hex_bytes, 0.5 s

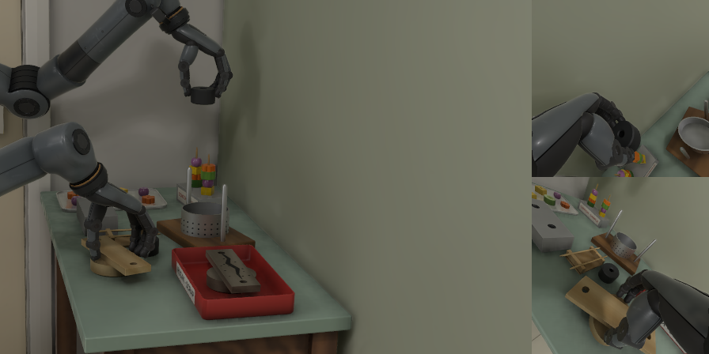R -236 505 1472, -1 100 1, 82 1 57, 59, tips 17 9 124, 27 84 125, 6 84 124, -16 84 121. L -113 266 1795, 0 100 0, -98 0 -17, 42, tips 17 -16 124, 26 -75 125, 6 -73 124, -14 -67 121. Camera 1344, 1 24 97, 100 -5 0

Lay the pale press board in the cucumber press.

8008097F98008008009C87FF8718017F27948008007947FE81377B800800800800800800800B77800800800800800800800800800800800800
